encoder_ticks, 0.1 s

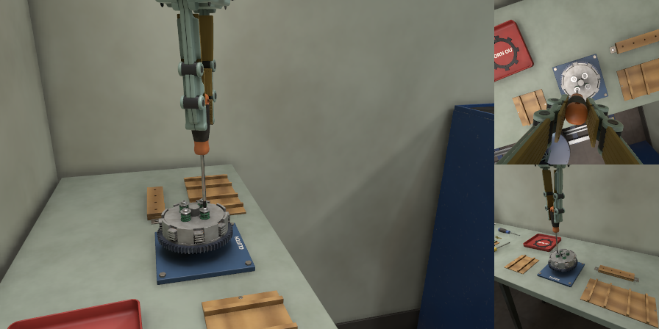R joints 1 31 102 0 47 -15, 774 -10 271, 0 0 -100, 25 -97 0, 31. Torso joints 153. Base. Camera 429 524 395, 42 -85 -32, -90 -44 0
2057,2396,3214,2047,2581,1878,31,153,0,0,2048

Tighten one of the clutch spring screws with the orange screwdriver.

2056,2398,3214,2046,2579,2112,21,153,0,0,2048
